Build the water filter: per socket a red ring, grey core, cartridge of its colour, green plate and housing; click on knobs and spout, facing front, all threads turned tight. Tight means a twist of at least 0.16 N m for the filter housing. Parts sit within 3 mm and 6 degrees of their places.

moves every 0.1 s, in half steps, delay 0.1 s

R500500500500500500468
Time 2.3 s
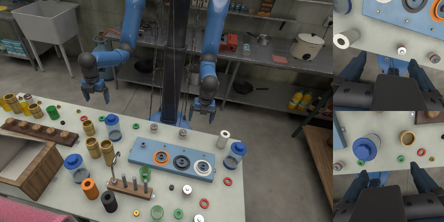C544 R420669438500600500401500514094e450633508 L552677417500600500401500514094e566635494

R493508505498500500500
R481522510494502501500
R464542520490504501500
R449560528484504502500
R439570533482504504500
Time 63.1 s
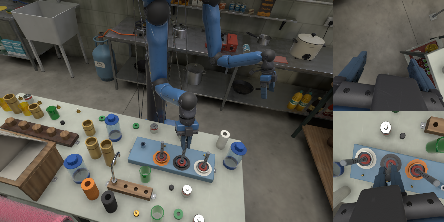C544 R532684380505594466401500485015e498659467 L663675474529591470428500430094e590655538

R500518500
R500520500
R500522500
R500522502
hold
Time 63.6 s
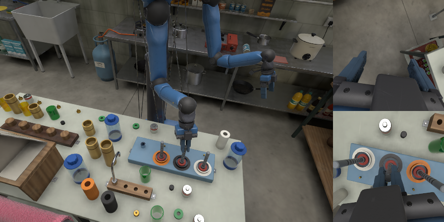C544 R532690380505594466401500485015e498659469 L663674473529591470428500430094e590655538

R500504500
hold
hold
R500500500500500500515
hold
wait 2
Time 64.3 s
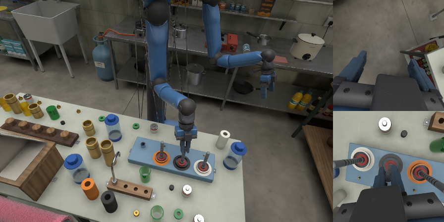C544 R532692380505594466401500485015e497659470 L663675473529591470428500430094e590655538

hold
hold
hold
hold
hold
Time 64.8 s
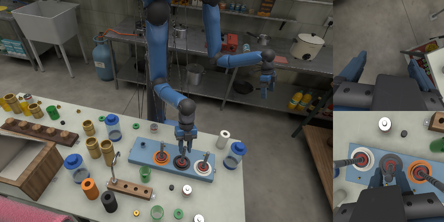C544 R532692380505594466401500485030e497659470 L663674473529591470428500430094e590655538

hold
hold
hold
hold
hold
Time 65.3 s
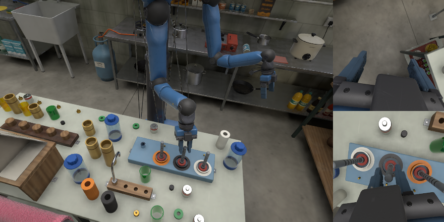C544 R532692380505594466401500485030e497659470 L663674473529591470428500430094e590655538

hold
hold
R500478500
R498454498500500500540
R491442495500502500540
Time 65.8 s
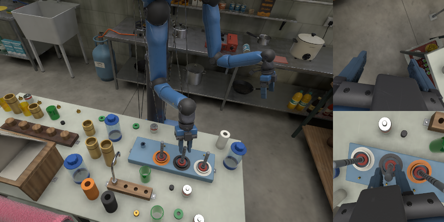C544 R532690380505594466401500485030e498659469 L663674473529591470428500430094e590655538

R481442488498506500540
R457460473498512500540
R435484457498518500528
R415500447496530500500
R407504442492542503500
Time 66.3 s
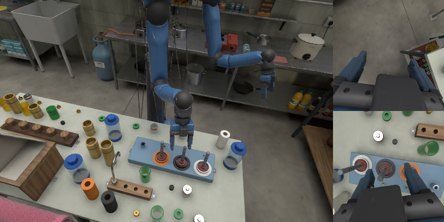C544 R524678374503593464400500493070e499658463 L663675474529591470428500430094e590655538

R403506441490544503500
R405506441492540503500
R405508441492538503500
R405508441492538503500
R403510441493538505500
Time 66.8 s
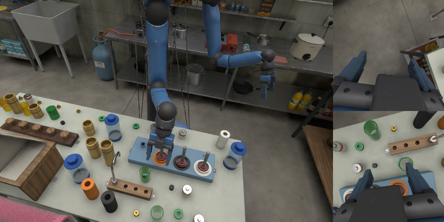C544 R495681356485591460406499534074e495656452 L663674474529591470428500430094e590655538

R403512441493538505500
R405516443492538503500
R407522444492538503500
R407528446494538505500
R409534448494538505500
